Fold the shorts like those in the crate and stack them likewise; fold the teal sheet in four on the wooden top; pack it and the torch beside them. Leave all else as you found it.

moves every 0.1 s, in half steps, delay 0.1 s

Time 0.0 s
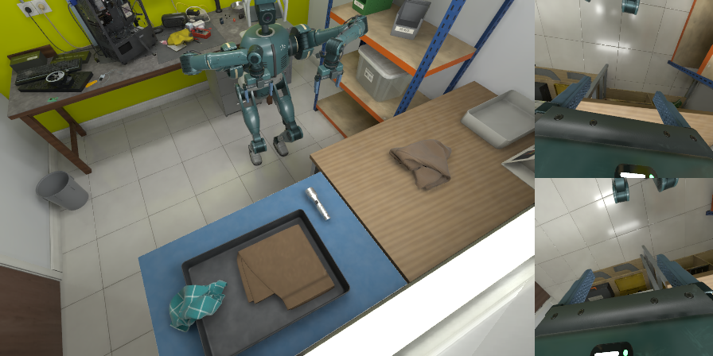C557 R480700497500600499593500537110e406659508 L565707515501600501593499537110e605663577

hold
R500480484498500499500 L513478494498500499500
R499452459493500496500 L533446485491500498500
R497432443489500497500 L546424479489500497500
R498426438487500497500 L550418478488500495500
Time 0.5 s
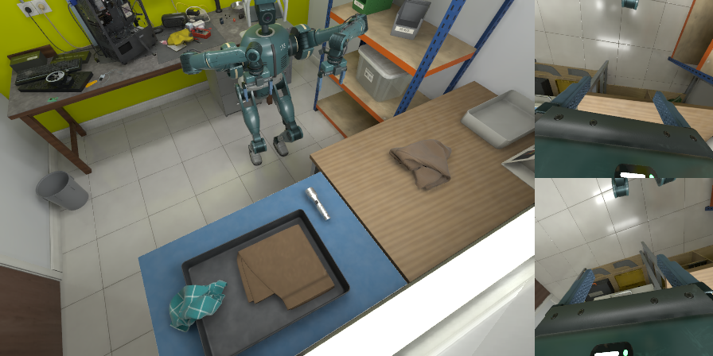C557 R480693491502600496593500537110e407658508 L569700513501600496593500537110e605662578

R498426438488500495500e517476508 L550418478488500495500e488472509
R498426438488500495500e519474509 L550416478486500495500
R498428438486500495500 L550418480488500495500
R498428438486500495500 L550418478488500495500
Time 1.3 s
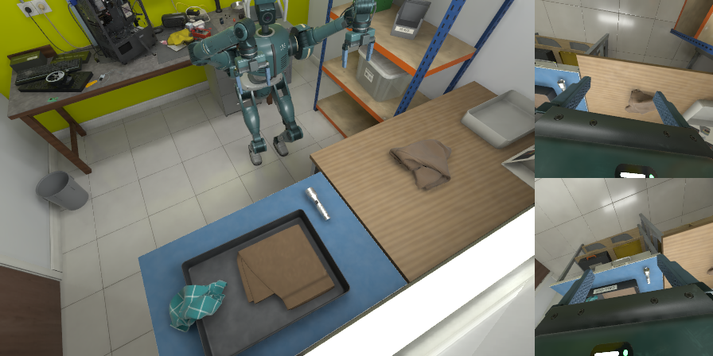C557 R479661465509597479593499537110e418649510 L591664503509597479593500537110e598651578

R498428440486500495500 L548422477488500495500
R497434445489500497500 L546426477488500495500
R498442449489502497500 L540436481491500496500
R500454461491502498500 L531452485493500496500
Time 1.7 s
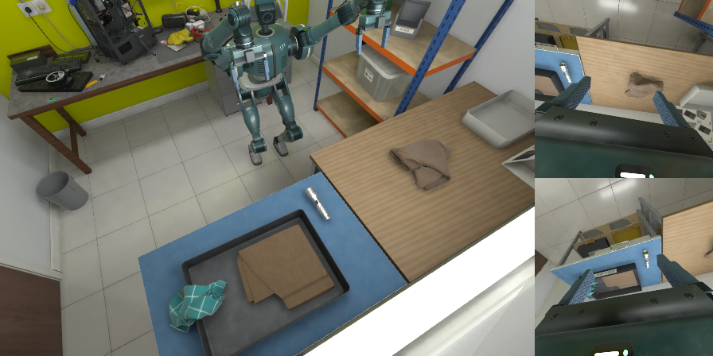C557 R478646453512595471593500537110e431644512 L601647499511595471593500536110e588645573

R498460471491500498500e572496511 L520470488495500497500
R499476482e553502504 L513484494e440494463
Re523504500 L505494496498498499500e471500483
R499502496 Le493502496
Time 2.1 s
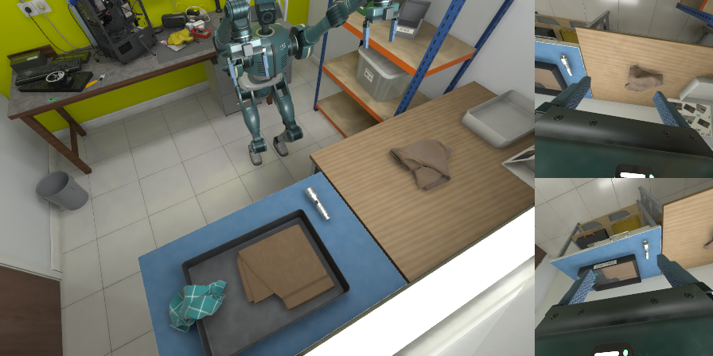C557 R478640448513594467593500537110e446642513 L605642497512594468593500536110e573642563

L500500500
L500500500500500500500
L500500500
hold
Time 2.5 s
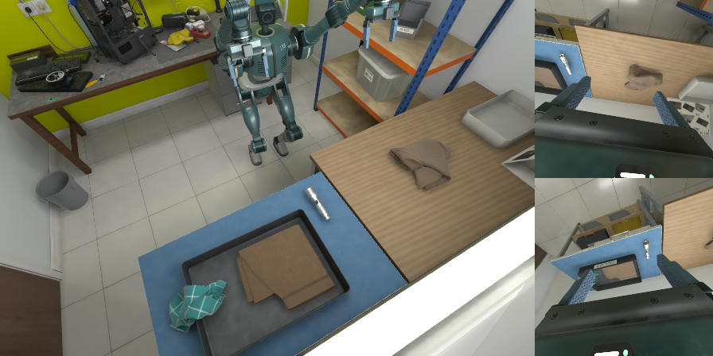C557 R478640448513594467593500537110e448642514 L605641497513594467593500537110e572642563

hold
Le523498515
R500502500e475500490 Le542494526
Re465500485 L501500502e547492529
Re462498483 Le545490527
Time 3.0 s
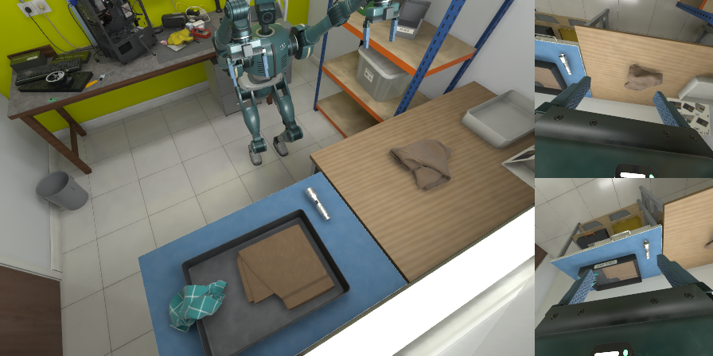C557 R478640448513593467593501537110e445642513 L605642497513594468593500537110e576641565

R500502500e460494482 Le544488525
Re458492483 Le542486526
Re460490482 Le542484524
Re460488482 Le539482522
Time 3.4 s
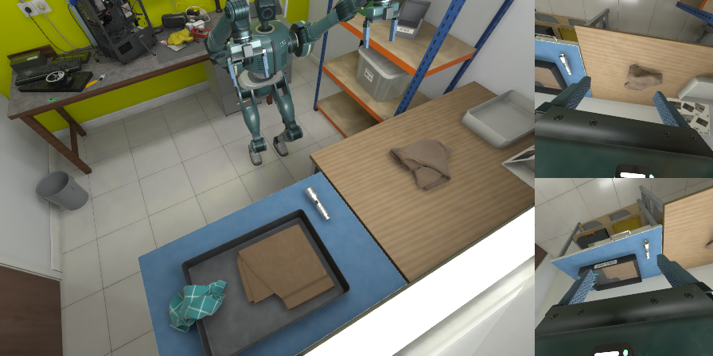C557 R478640448513593467593501537110e437641509 L605642497513594468593500537110e585639571

R500502500e462486483 Le537480521
Re465486485 Le534480520
Re467486486 Le532480518
Re470484488 Le529478517
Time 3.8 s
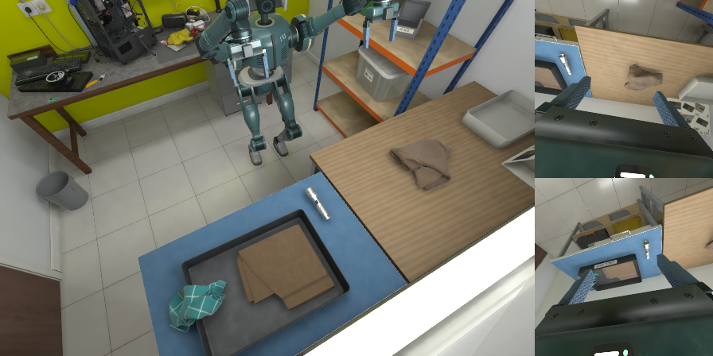C557 R478641448513593467593501537110e429638506 L605642497513594468593500537110e594635576

R501502502e470482490 Le527478515
Re473482491 L500500500e525478514
Re475482492 L501498502e522478513
Re479482491 Le520478511
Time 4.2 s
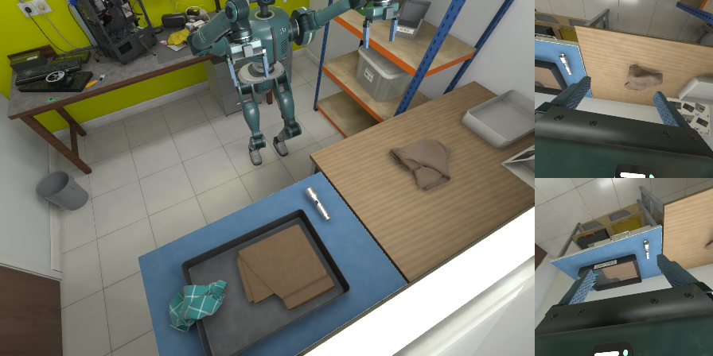C557 R478641448513593467593500537110e423634503 L605642497513594468593500536110e599630579

R498500501e479482493 Le520478511
Re479480493 Le517478510
Re482482495 Le515478508
R500500500e486484495 L502500499e512482507
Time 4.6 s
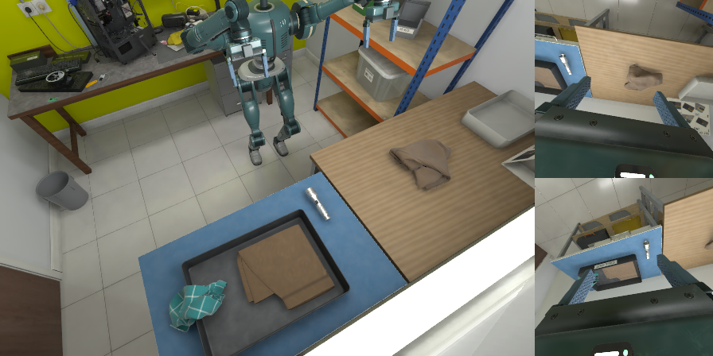C557 R478640448513593467593500537110e418630502 L605642497513594468593500536110e604625582

R500498500e491488496 Le509486504
Re493490498 L500498500e505490503
Le503490503
hold
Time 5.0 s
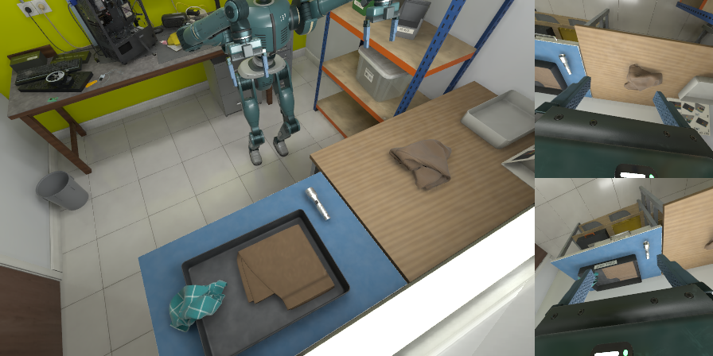C557 R478640448513593467593500537110e416628501 L605642497512594468593500536110e606622583

hold
hold
hold
hold
B504502500
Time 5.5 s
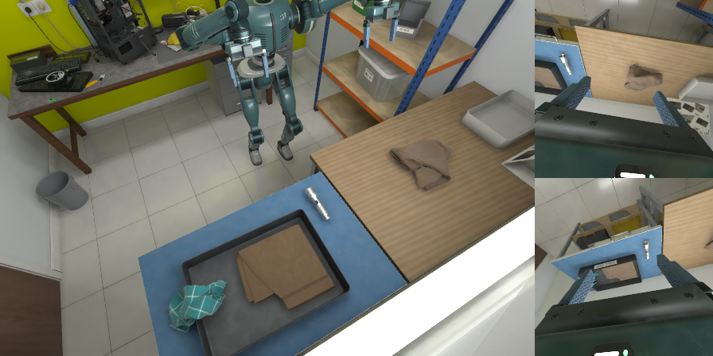C557 R478640448513593467593500537110e415627501 L605642497512594468593500536110e606621583

B511506501
B520510503
B529515504
B537519504
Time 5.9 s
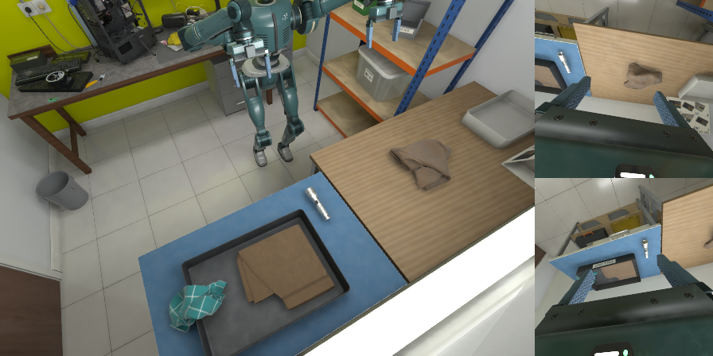C557 R482640445513593467593500537110e419627498 L608641495513594467593500537110e610621580

B543522505
L501500498 B550525506
B554528506
B558530507
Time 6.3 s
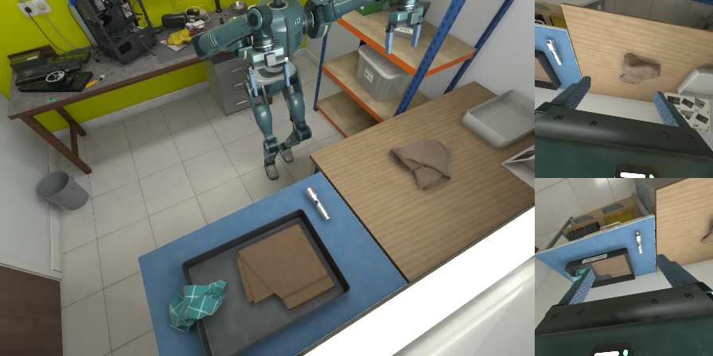C557 R499640432514593467592500539110e436627483 L625641483513594468592500538110e625621569

B560532507
B562532507
B562532507
B561531507
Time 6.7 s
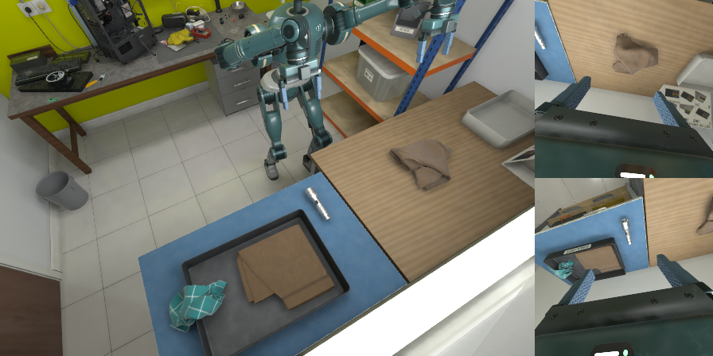C557 R525640413514593467591500540110e460627464 L650641467514594468592500540110e647621553

B558530507
B554528507
B548525506
B543522505
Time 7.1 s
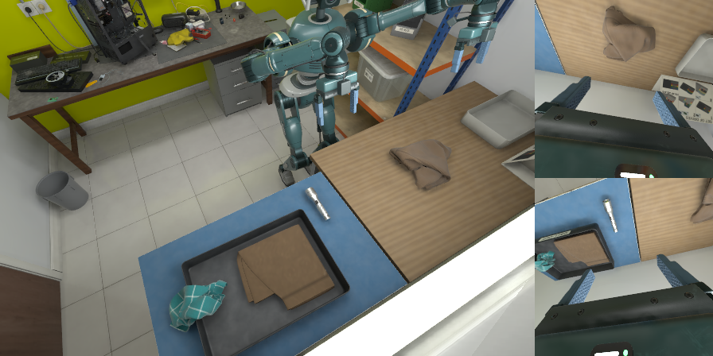C557 R550640395515593468591500542110e485627444 L674642452514594468591500542110e670621538

B536518504
B529515503
B520510502
B511506501
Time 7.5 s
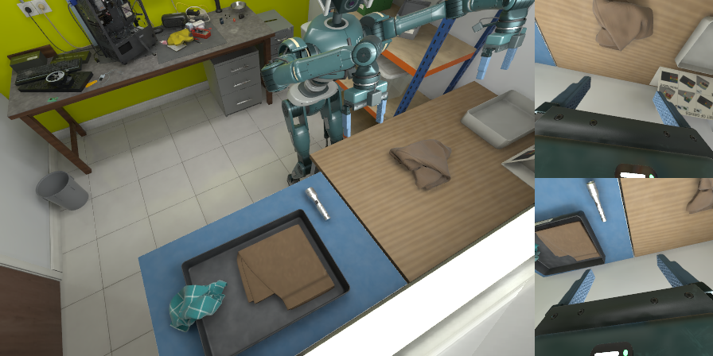C557 R567641384515593468590501543110e500627432 L690642442514594469590500543110e684621528

hold
hold
hold
hold
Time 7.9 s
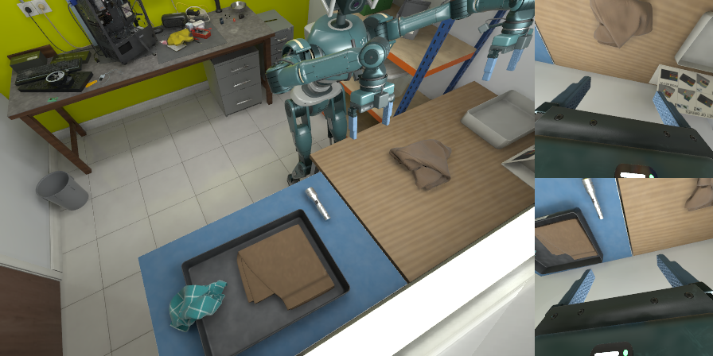C557 R569640382515593468590500544110e503627430 L692641441515594469590500543110e687621526

hold
R470522488502506501500 L493520506502500501500
R439544475504510501500 L485540512507500502500
R425556469506512500500 L479552514509500504500
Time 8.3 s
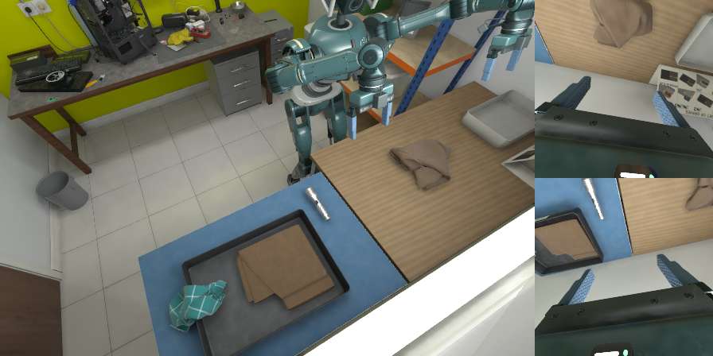C557 R567642381514594468591501542110e502628430 L692643441514594469590500543110e687622527

R427554468506512500500 L481550514509500504500
R428552470505512503500 L483550515507500504500
R428552470505514503500 L484550517507500504500
R428554470506514500500 L481548515509500504500
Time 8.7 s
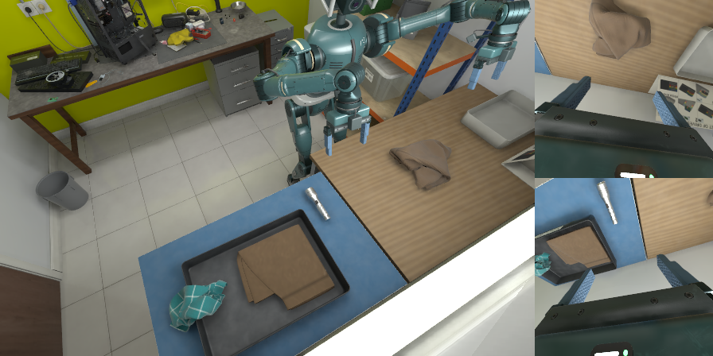C557 R551653374511595471594500534110e491635431 L688654444512596475590500543110e690626528

R428552470506512500500 L481548514509500504500e506510507
R429552470505512503500 L481548514507500504500e506510507
R430552471505512503500 L483548515507500504500e508514506
R428552472505512503500 L483550515510500506500e507516502
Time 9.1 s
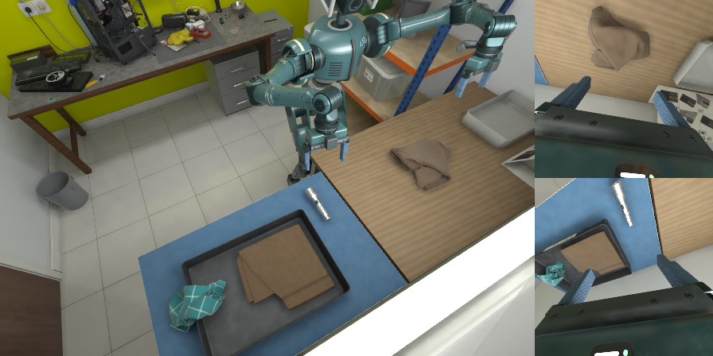C557 R536665368508596474597499525110e484641433 L684664447509598481590500543110e692629530

R428552470504514501500 L481548515510500506500e507514502
R429554470506514500500 L481548515507500504500
R428552470506512500500 L481548515507500504500
R428552470505512503500 L483550515509500504500
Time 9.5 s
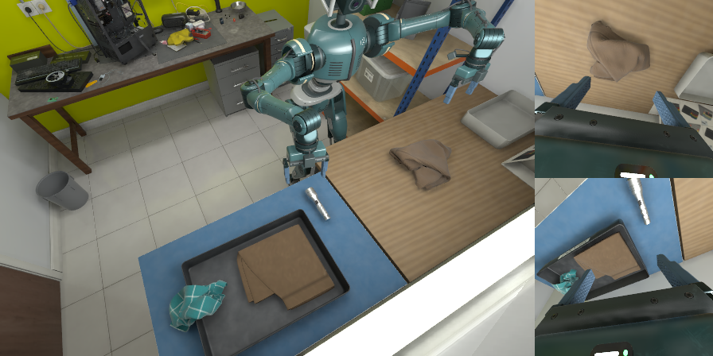C557 R520676361504597478599499515110e479646434 L680675451506599487590500543110e693632531

R428552470505514503500 L483550513509500504500
R429552470504514501500 L483550513507500504500
R432550473504512501500 L483546515507500504500
R460530482502506501500 L488526509
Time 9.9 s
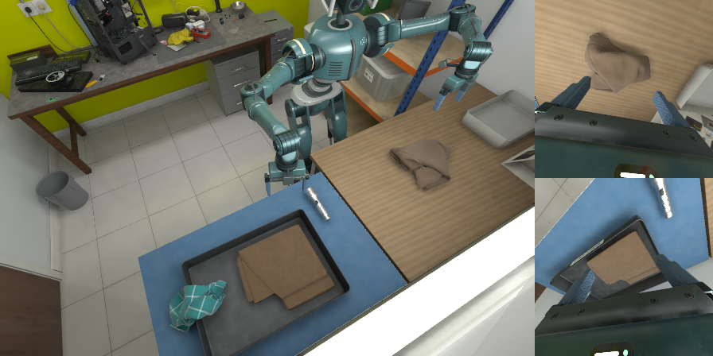C557 R505688355502598482600499505110e478650434 L676686454503600493590500543110e695636530

R486510494
L500500500
hold
L498504499500500500495
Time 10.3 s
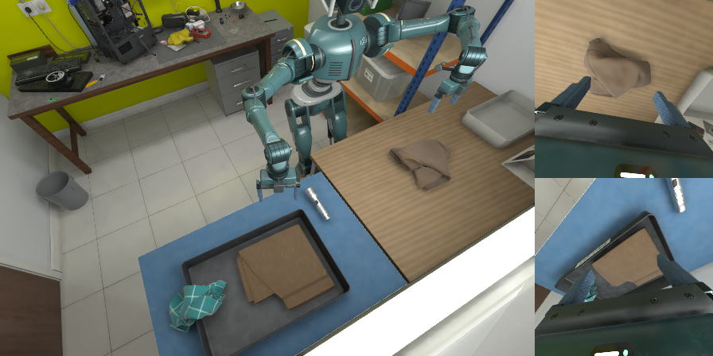C557 R499692352501599483600500503110e479651434 L674689455502600495590500543110e695637530

L479528491502500501500e496500485
L458556484502500501493e491504467
L447570479502500501500
L445570480502500501495
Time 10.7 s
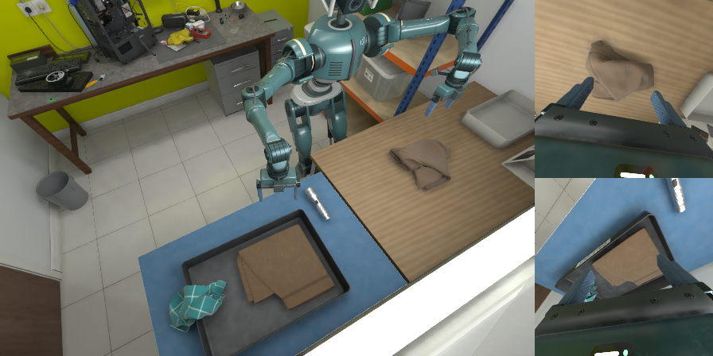C557 R499692353500598483600500503110e479651434 L670695454502600496590500543099e694638527

L447570481
L445570482502500501494
L445568480
L447568479502500501495
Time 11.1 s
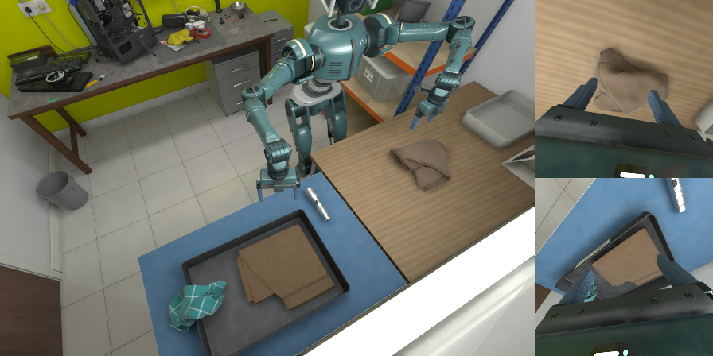C557 R499692353500598483600500503110e479651434 L658710450501600498590500543088e692642517

L447568479e476526449
L452564482502500501500e475522453
R500500500 L470540490
L489514497
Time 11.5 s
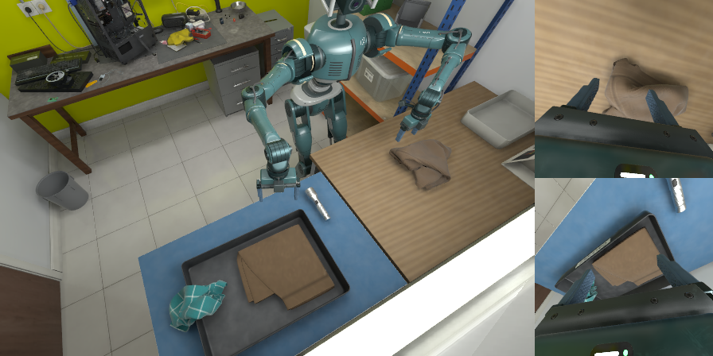C557 R499692352500599483600500503110e479651434 L647725445500600500590500543083e686648506

hold
hold
L499528496
L496556495
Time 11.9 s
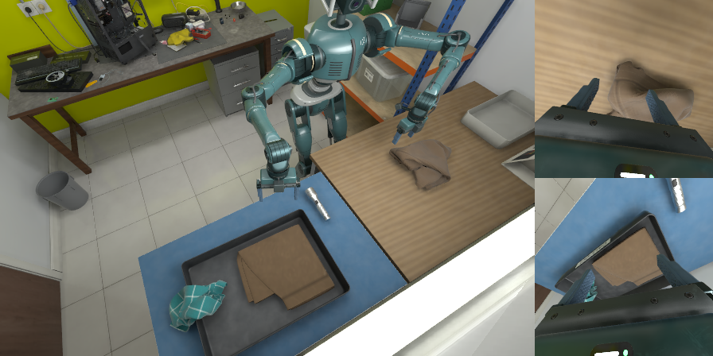C557 R499692353500599483600500503110e479651434 L646727445500600500590500543083e686649504

L495570495
L493566496
L493566496
L495562495e487526483
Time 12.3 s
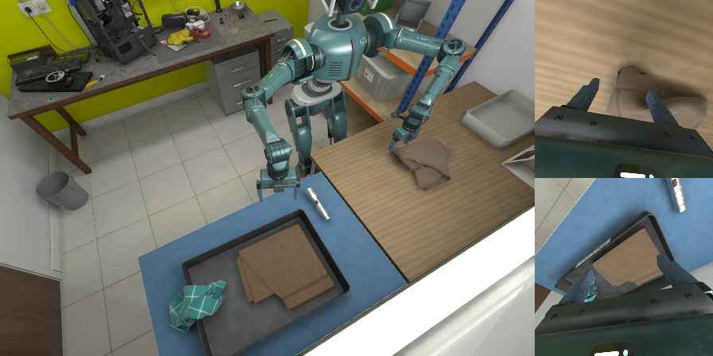C557 R499692352500599483600500503110e479651434 L644740444500600500590500543083e684656501

L495540497e491514490
hold
hold
hold
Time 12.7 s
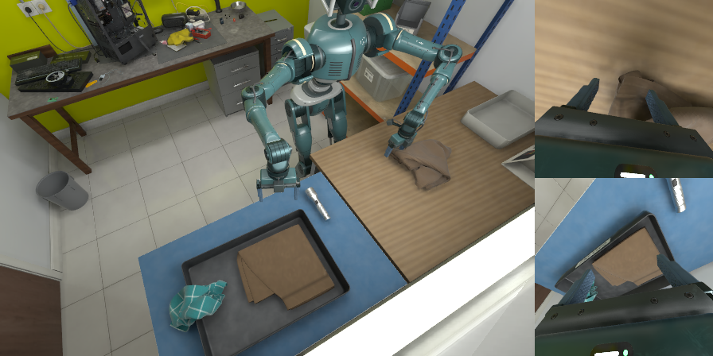C557 R499691352500598483600500503110e479651434 L643748443500600500590500543083e682660499

hold
L500500500500500500460
L500500500500500500460
L500500500500500500460
L500500500500500500460
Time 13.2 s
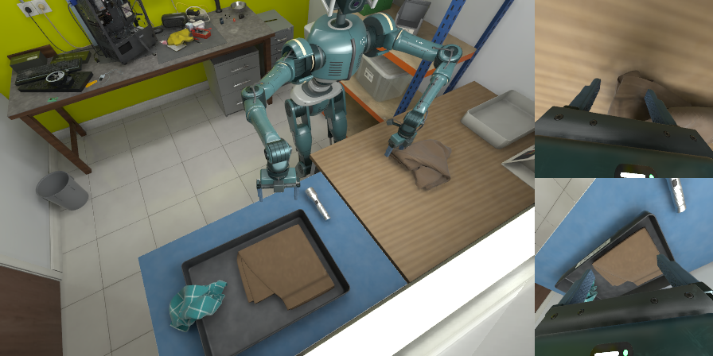C557 R499692353500599483600500503110e479651434 L643748444500600500590500543074e682660499

L500500500500500500460
L500500500500500500460
L500500500500500500460
L500500500500500500490
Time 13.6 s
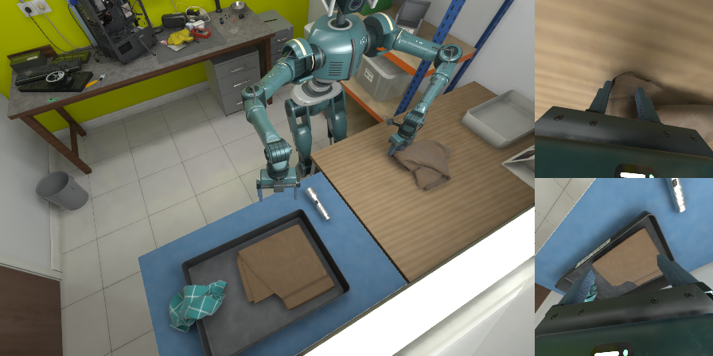C557 R499692353500599483600500503110e479651434 L644748444500600500590500543038e682660499

L499502498501500502490
L499502498501500502490
L500500500500500500490
L498500501500500500491
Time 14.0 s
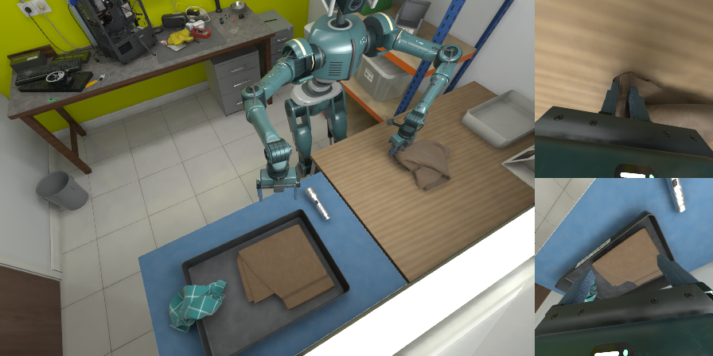C557 R499692352500599483600500503110e479651434 L644748443500600500590500543018e682660499

L500500500500500500493
hold
hold
hold
hold
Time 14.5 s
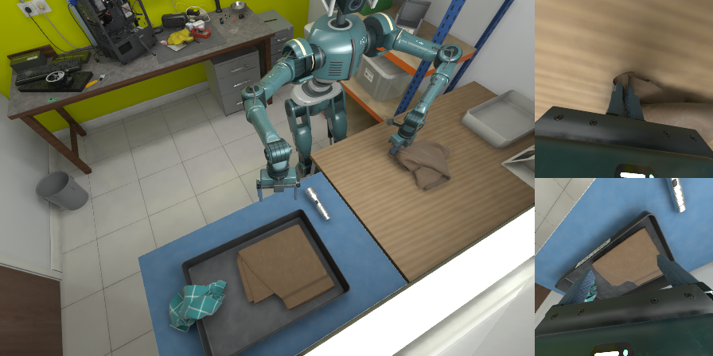C557 R499692352500599483600500503110e479651434 L644748443500600500590500543007e682660499

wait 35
L499472496498500499500
L498444494496500499500
L500430492496500499500
L500430492495500497500
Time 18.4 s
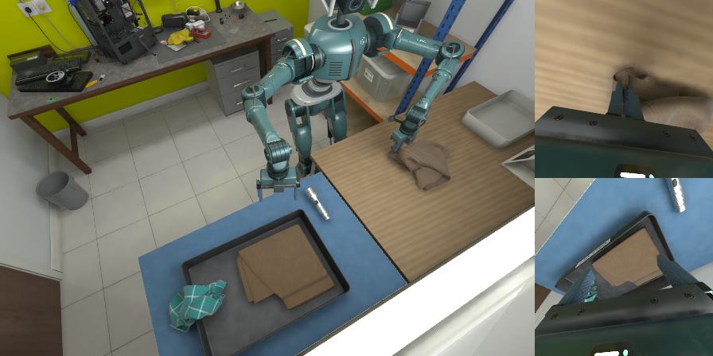C557 R499692352500599483600500503110e479651434 L643741443500600498590500543007e683657500

L499430490495502497500e502460508
L497430490496502499500e500460506
L500432492498500499500e500464508
L500432492495500497500e500468508
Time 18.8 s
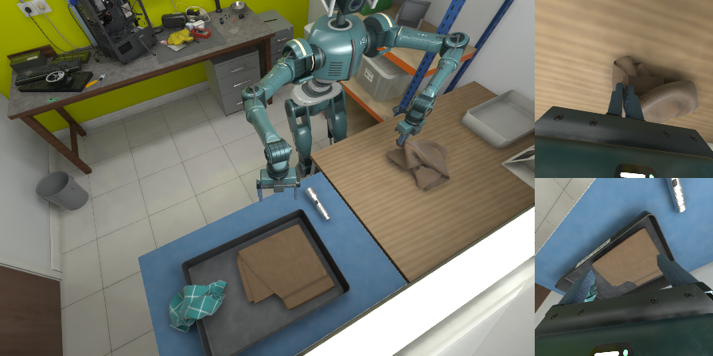C557 R499692352500599483600500503110e479651434 L643726440502600495590500543007e684649502

L500432492495500497500e498466507
L498430492495500497500
L495430491491502496500
L491428490486504495500
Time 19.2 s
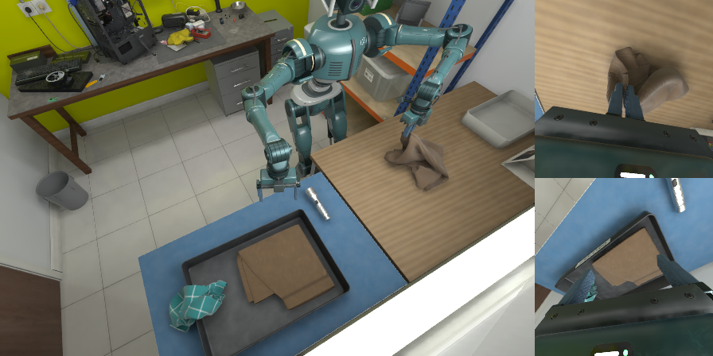C557 R500692352500599483600500503110e479651434 L643711439504600491590500543007e684642504

L489428491484504494500
L489426491481504493500e496460516
L489426491481504493500e494460514
L489426489481504493500e494464514
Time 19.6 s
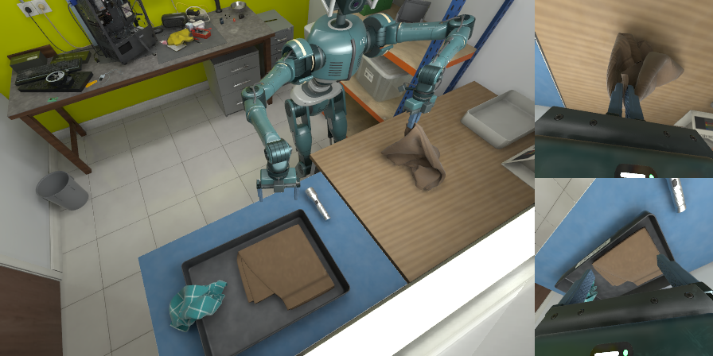C557 R500692352500599483600500503110e479651434 L641696436508597479592501540007e683635507

L489426489481504493500e491466513
L489426491484504494500e491466513
L487424491484504494500
L489426491481504493500
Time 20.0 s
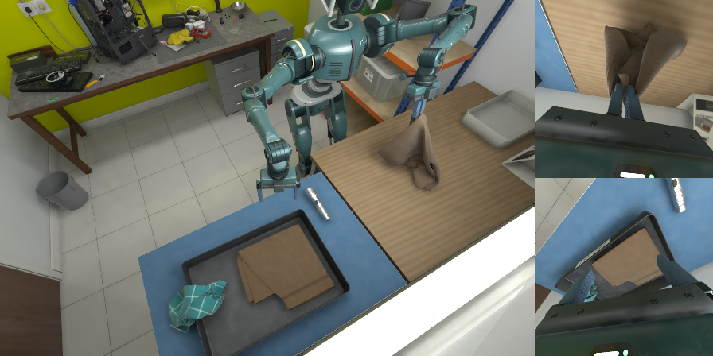C557 R499692352500599483600500503110e479651434 L639680434512593466593502537007e682627509

L489426491481504493500
L489424491481504493500
L487424489481504493500e487468512
L487424489482504495500e485468512
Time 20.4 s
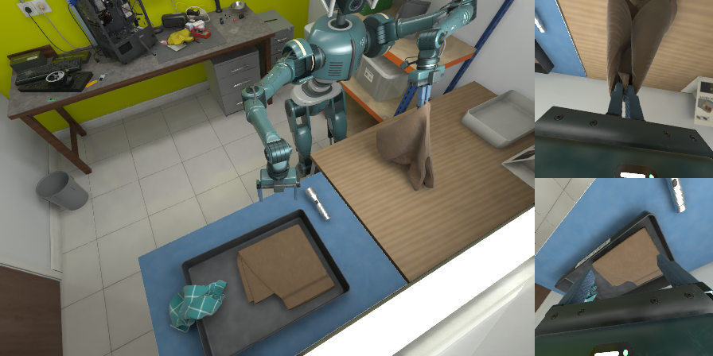C557 R500692352500599483600500503110e479651434 L636664432515587454594501534007e680621512

L489424491482504495500e487472512
L489426491481504493500e486474510
L489424491481504493500e484474511
L487424491483504492500e484474509
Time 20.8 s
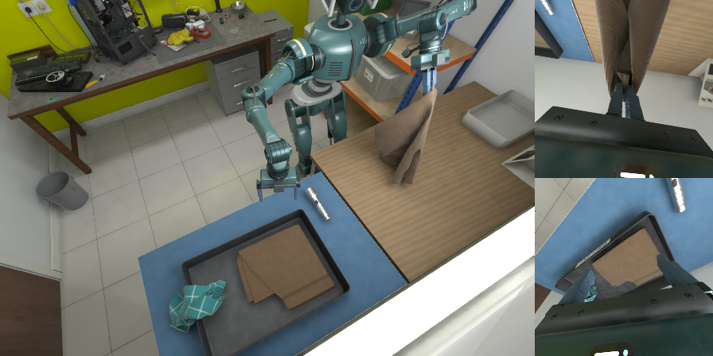C557 R500692352500599483600500503110e479651434 L634648430518580442595501531007e677615514

L487424491483504492500e484476509
L490428492482504495500e486478508
R500500500 L495454495489502497500
hold
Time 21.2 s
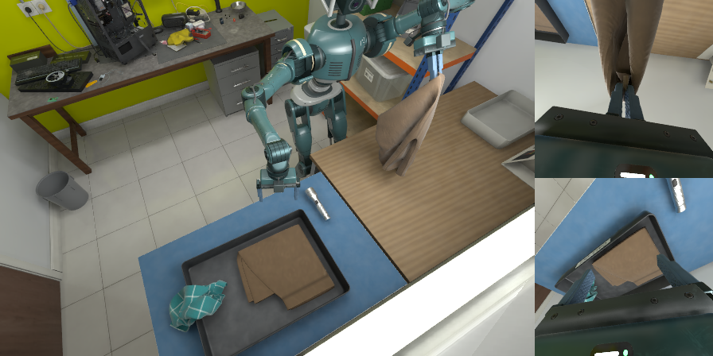C557 R499692352500599483600500503110e479651434 L631632428519571433596500528007e673610516

hold
hold
hold
hold
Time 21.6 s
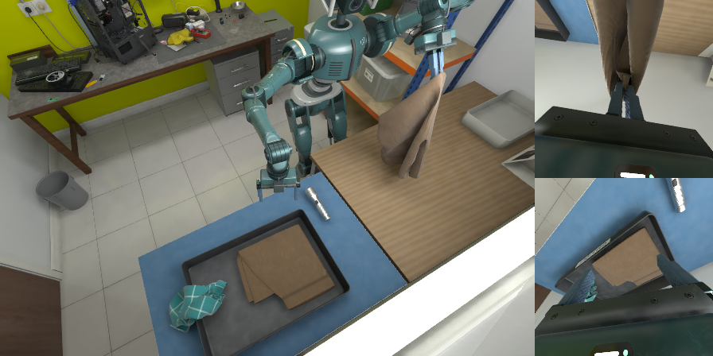C557 R499692352500599483600500503110e479651434 L631632428520571433596500528007e673609516

hold
L498498501498500499500
hold
hold
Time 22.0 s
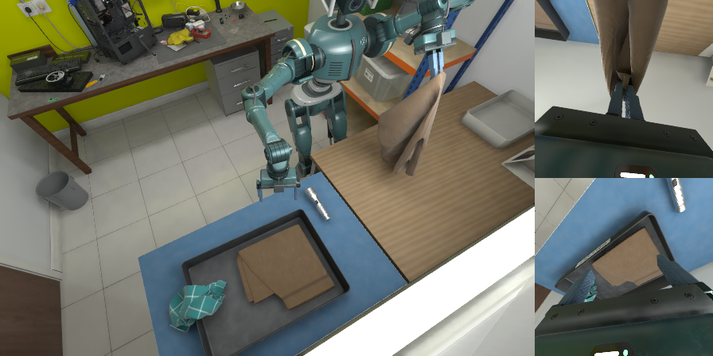C557 R500692352500599483600500503110e479651434 L631632428520571432596500528007e673609516

hold
hold
hold
hold
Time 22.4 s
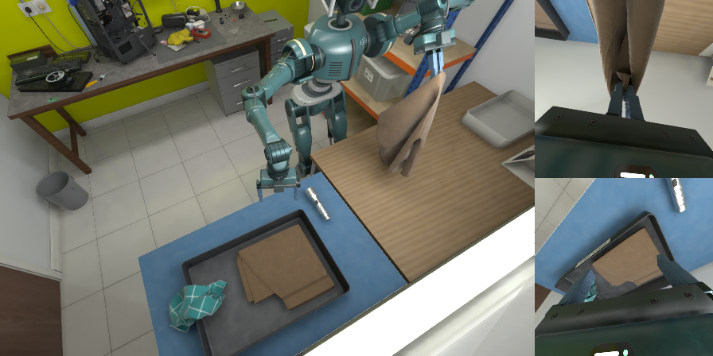C557 R500692352500599483600500503110e479651434 L631632428520571432596500528007e673609516

hold
hold
hold
hold
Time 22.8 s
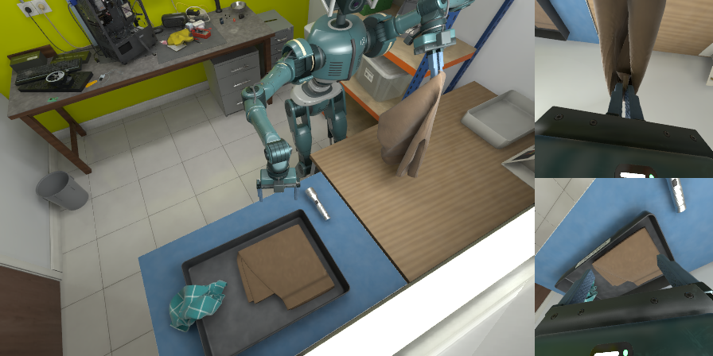C557 R500692352500599483600500503110e479651434 L631632428520571432596500528007e673609516

hold
R506500500499502498500
R515502500500502492500
R523504502499504488500e496498501
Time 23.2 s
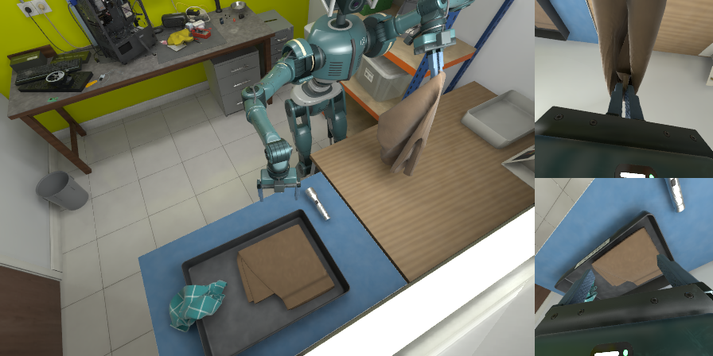C557 R500692352502598483600499502110e479651434 L631632428520571432596500528007e673609516

R532504502500504484500e495494505
R542502503500506477500
R551500505501508473500
R558500507502510468500 L500498500
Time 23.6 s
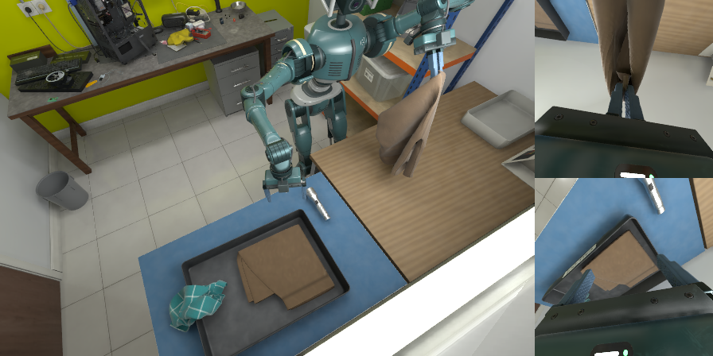C557 R508692353515597482599485498110e478651434 L631632428520571432596500528007e673609516

R565496509503512464500e489502507
R572492513506514461500e489502507
R579484516509516456500e489504507
R582480519513518451500e488510508
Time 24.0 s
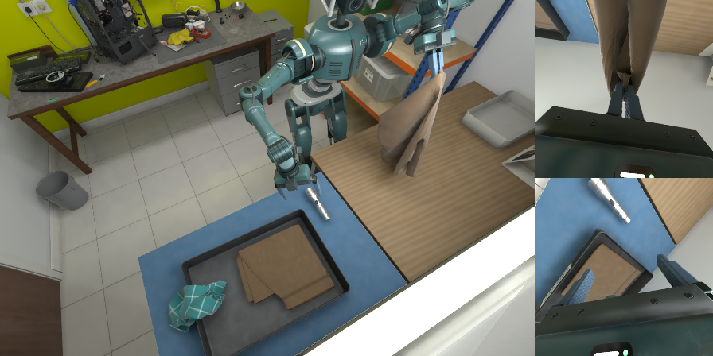C557 R523691355539590483590459488110e477652435 L631632428520571432596500528007e673609516

R582470521517522448500e486506510
R583462523522524444500e486506510
R582452525530524442500e487506512
R578442526536526440500e486508510
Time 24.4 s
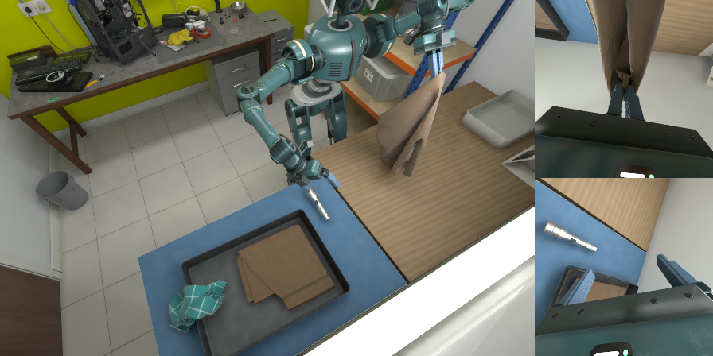C557 R541684360568571485565431467110e474653437 L631632428520571432596500528007e673610516

R571436526541528437500e484510511
R563430524549528437500e483512513
R549426520555528437500e485506512
R539424514561526436500e485506512
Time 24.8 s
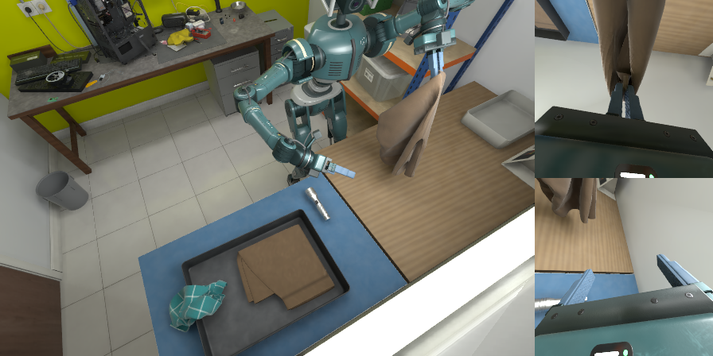C557 R555670365591538487521428434110e471655439 L631632428520571432596500528007e673609516

R527426509567526436500e485510512
R517428502574524436500e483508515
R505436495579522439500e483510515
R494444487583522440500e485508514
